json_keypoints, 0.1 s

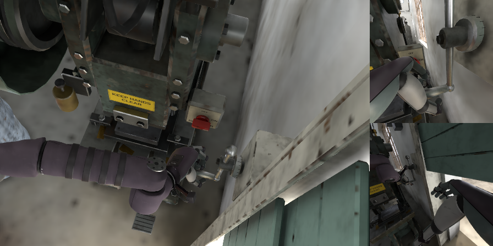R 481 -102 1038, 26 71 -65, 97 -19 18, 114, tips 15 -24 137, 21 109 141, 4 109 141, -13 110 136, -28 111 118. L 842 141 976, 55 -23 -80, -68 -68 -26, 17, tips 16 -9 135, 21 -35 70, 5 -49 134, -10 -36 119, -26 -36 103. Camera 544 -54 1940, 30 33 -90, 85 -51 10
{"right": {"points": [449.4, -187.7, 1116.5, 415.9, -89.6, 1026.1, 545.4, -114.9, 1050.3], "thumb": [15.1, -24.4, 137.4], "index": [21.1, 109.2, 140.6], "middle": [3.9, 109.5, 140.5], "ring": [-12.6, 110.0, 135.9], "little": [-28.1, 111.1, 118.1]}, "left": {"points": [776.9, 168.9, 1072.2, 829.7, 128.2, 970.7, 855.2, 153.8, 980.6], "thumb": [16.1, -9.4, 135.5], "index": [20.7, -34.7, 69.6], "middle": [5.0, -49.0, 133.8], "ring": [-9.7, -35.6, 118.8], "little": [-25.7, -36.3, 102.9]}}

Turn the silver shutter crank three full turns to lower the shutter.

{"right": {"points": [449.7, -188.0, 1116.7, 416.2, -89.9, 1026.4, 545.7, -115.3, 1050.5]}, "left": {"points": [778.9, 167.8, 1062.9, 827.0, 123.5, 959.4, 859.9, 156.3, 971.8], "thumb": [13.9, -3.6, 137.2], "index": [19.7, -34.7, 66.6], "middle": [4.0, -62.0, 138.8], "ring": [-10.7, -46.6, 126.8], "little": [-25.7, -46.3, 109.9]}}
